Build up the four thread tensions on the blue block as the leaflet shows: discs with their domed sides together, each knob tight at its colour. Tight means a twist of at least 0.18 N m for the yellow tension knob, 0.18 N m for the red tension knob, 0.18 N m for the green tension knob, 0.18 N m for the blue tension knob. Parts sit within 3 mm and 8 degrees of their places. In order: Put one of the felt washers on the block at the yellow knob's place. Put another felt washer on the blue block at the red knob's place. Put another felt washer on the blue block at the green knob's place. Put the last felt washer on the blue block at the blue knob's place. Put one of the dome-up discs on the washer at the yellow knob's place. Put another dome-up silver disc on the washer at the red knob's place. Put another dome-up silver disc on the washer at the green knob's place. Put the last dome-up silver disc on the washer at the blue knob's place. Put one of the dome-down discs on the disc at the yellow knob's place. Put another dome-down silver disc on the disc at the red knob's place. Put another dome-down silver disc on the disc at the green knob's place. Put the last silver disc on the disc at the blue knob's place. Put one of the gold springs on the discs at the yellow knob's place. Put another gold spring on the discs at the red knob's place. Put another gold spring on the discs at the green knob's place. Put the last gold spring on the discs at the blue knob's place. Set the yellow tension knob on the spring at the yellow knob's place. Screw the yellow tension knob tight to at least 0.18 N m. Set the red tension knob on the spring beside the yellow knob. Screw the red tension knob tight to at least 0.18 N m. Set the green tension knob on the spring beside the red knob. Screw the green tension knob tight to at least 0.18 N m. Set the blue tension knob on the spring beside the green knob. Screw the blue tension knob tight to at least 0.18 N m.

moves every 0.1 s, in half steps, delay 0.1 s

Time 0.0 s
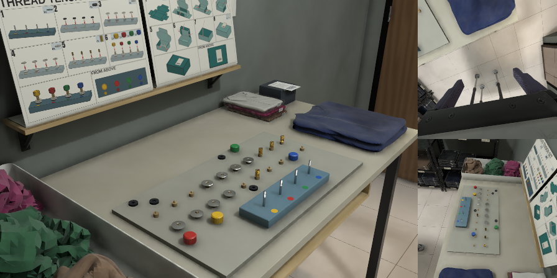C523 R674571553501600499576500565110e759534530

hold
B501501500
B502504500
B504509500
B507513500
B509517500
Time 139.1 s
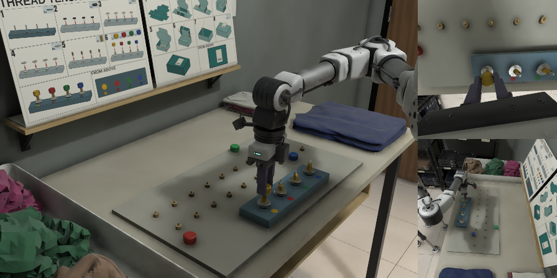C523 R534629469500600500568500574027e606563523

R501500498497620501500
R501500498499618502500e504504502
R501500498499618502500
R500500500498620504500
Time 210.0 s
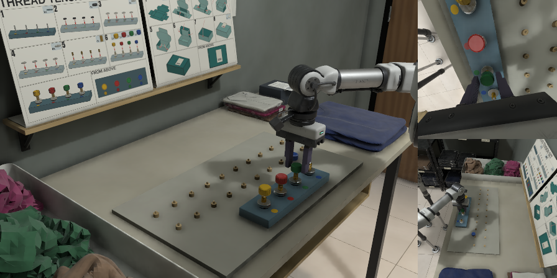C523 R557630496500600500414500552037e646575515

R500500500502382501500
R500500500502382501500e503500499
R500500500501380498500
R500500500501380498500
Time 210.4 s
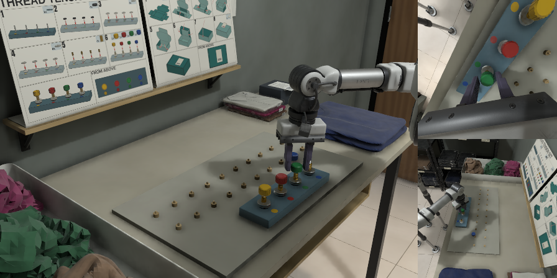C523 R557630496500600500403500477037e647574515

R500498500501380498500
R501500498500380500500e503502499
R500500500500380500500
R500500500500380500500
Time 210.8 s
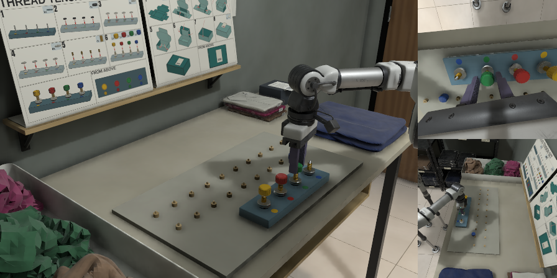C523 R557630496500600500457500410037e646573515

R500500500503380499500
R500500500503382499500
R500500500501382498500
R500500500498380499500e503508499
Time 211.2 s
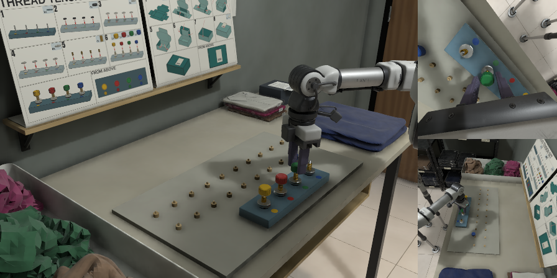C523 R557630496500600501544501410037e646572515

R500500500500380500500
R500502500500380500500
R500502500501380498500e499498502
R499500502501380498500
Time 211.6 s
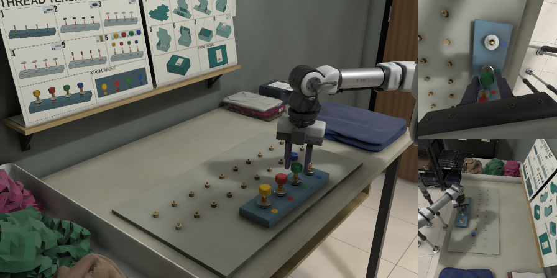C523 R557630496500600500598500478037e646573515

R500498500501380498500
R500498500500382500500
R500500500500382500500
R500500500500380500500e503506499
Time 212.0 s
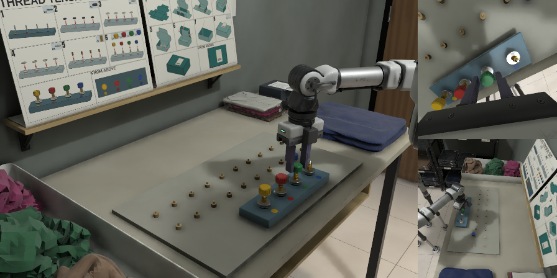C523 R557630496500600500578500562037e646572515

R500500500500388500482
R500502500502430501500
R500502500503474499500
hold
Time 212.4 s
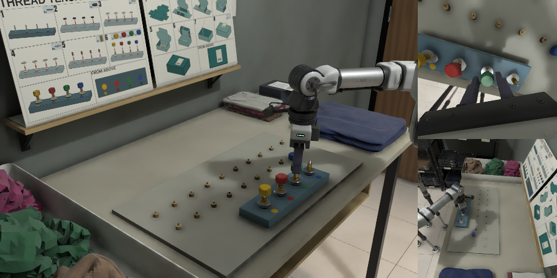C523 R557630496500600500514500599035e646572515

hold
hold
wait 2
R500500500500550500490
R500500500499600502500
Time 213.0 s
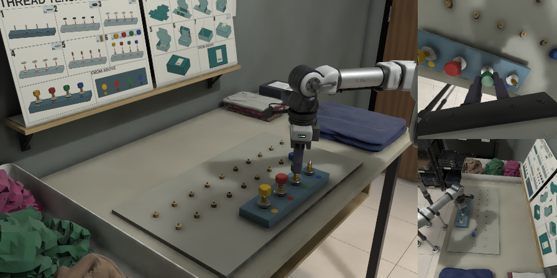C523 R557630496500600500518500598026e646572515

R500498500499618502500e503506499
R500498500499620502500
R500498500499620502500
R500498500499620502500
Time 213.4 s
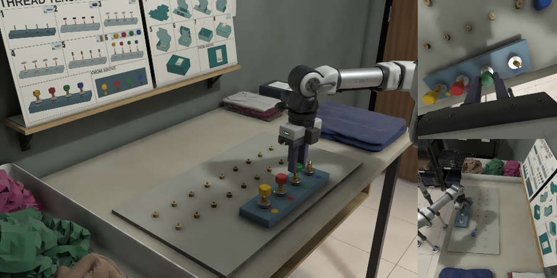C523 R557630496501600500587499549026e646572515

R500498500498620504500e506508497
R500498500498620504500
R500500500501620503500
R500500500501620503500
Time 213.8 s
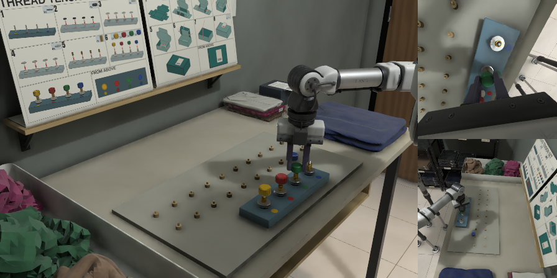C523 R557630496501600500593499463026e646573515

R500500500501618503500
R502500501501618503500
R502500501501620503500e504508497
R502500501501620503500
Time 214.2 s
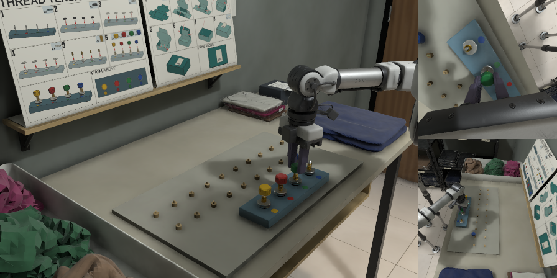C523 R557630496500600500530500404026e646573515

R500500500500620500500
R502500501500620500500
R502500501500620500500e500504500
R502500501499620502500
